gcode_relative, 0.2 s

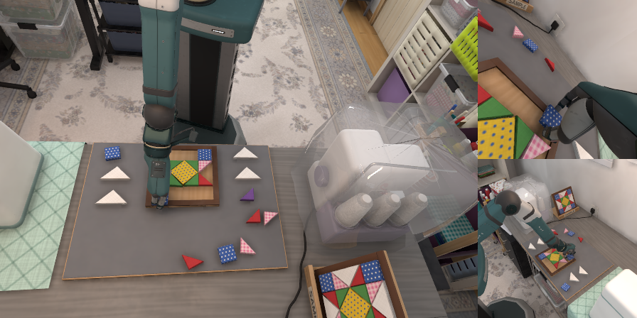R 628 93 44, 3 -11 -99, 96 29 0, 23, tips 15 20 125, 15 73 126, 7 44 68. Base. Camera 937 280 782, -56 -1 -83, -23 96 14

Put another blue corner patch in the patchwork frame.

G91 G1 X0.0 Y0.0 Z0.0 A0.0 B0.0 C0.0 S23.7
M100 (thumb) -0.5 -5.7 0.4
M100 (index) -1.0 6.0 1.0
